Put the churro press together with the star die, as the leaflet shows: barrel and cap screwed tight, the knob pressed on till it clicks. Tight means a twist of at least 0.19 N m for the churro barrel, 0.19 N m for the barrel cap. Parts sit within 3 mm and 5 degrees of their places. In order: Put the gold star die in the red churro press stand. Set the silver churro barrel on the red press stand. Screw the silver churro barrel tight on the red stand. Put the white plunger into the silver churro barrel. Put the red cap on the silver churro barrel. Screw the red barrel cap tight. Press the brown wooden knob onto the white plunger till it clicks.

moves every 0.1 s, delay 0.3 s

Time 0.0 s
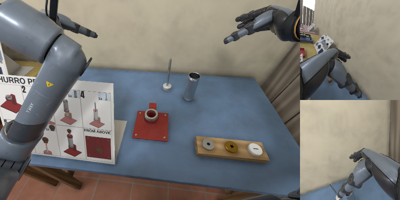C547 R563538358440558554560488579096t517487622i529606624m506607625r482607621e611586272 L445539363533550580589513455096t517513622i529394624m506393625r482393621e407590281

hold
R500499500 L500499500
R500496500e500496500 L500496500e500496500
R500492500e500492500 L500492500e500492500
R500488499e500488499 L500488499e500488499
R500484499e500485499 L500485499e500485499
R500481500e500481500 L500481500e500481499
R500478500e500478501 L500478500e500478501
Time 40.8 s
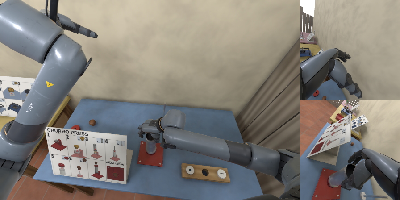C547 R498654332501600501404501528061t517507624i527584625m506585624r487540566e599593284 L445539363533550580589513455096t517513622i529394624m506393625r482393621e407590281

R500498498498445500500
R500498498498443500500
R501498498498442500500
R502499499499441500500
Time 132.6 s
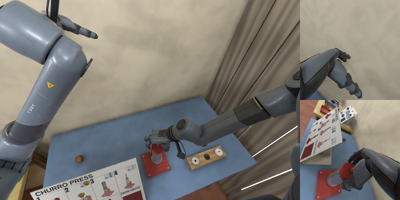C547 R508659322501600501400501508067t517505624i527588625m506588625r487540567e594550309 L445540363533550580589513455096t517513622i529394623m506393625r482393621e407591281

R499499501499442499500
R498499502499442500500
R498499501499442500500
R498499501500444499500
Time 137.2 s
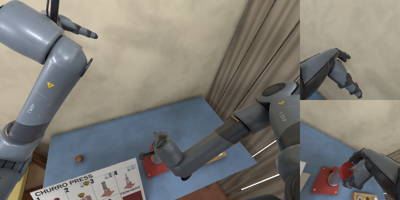C547 R509660322499600499529501596052t515512624i527581625m506580625r486543556e582573312 L445540363533551580589513455096t517513622i529394623m506393625r482393621e407591281

hold
hold
hold
Rt502519497i499491499m500491498
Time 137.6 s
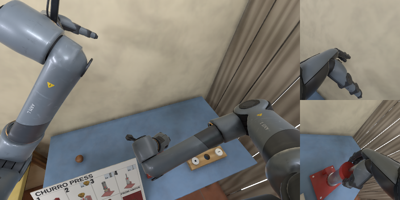C547 R509660322500600499569501573052t517513624i527581625m506581625r486543556e576582310 L445540363533551580589513455096t517513622i529394623m506393625r482393621e407591281

R497499501500498501500t500503500i500498500m500498500
Rt500499500i500501500m500501500
R497500501501494500500t500499500i500501500m500501500
R497500501501476500500t500499500i500502500m500502500e508482506
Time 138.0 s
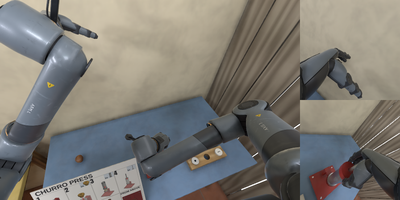C547 R508660322500600499568501573052t517513624i527582625m506581625r486543556e576582310 L445540363533551580589513455096t517513622i529394623m506393625r482393621e407591281

R498500500500456500500t500498500i500502500m500502500
R500500499499446500500t500492500i501507500m500506500r500499503e527461503
R501500499499442500500t500494500i500504500r500498506
R501499499500441501500t500497500m500503500r500497507e529459495
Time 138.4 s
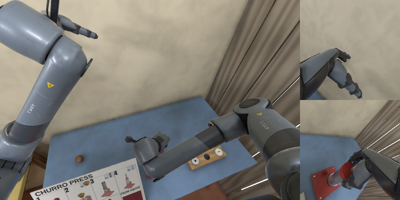C547 R508660323500600500539500592058t517510624i527584625m506584625r486543556e580575312 L445540363533550580589513455096t517513622i529394623m506393625r482393621e407591281

R501500498500441501500r500499506
R501500499499442500500r500500504e521465492
R501500500499442500500r500500503
R500500500499442500500
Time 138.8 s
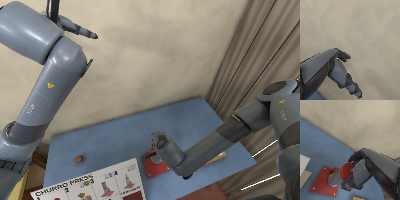C547 R508659322500600500466500594068t517505624i527589625m506589625r487540563e591559310 L445540363533550580588513455096t517513622i529394623m506393625r482393621e407591281

R501501500499442500500t500501500
R502500501499442500500
R502500501499441500500e487506509 Le500500500
R501500502499441500500
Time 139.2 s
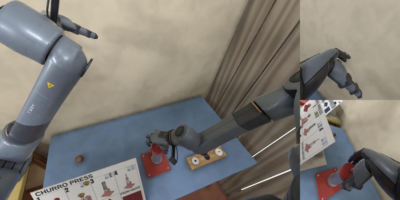C547 R508660322501600501407501536067t517505624i527588625m506589625r487540566e594550309 L445540363533550580589513455096t517513622i529394623m506393625r482393621e407591281

R500501501499442499500
R499500501499442499500
R498499501499442499500
R498499502499442500500
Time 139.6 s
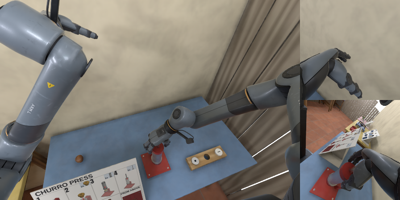C547 R509660322500600501412501452067t517505624i527588625m506589625r487540566e585553314 L445540363533551580589513455096t517513622i529394623m506393625r482393621e407591281

R498499501499446499500
R499500500499466499500
R499500500500487499500
hold
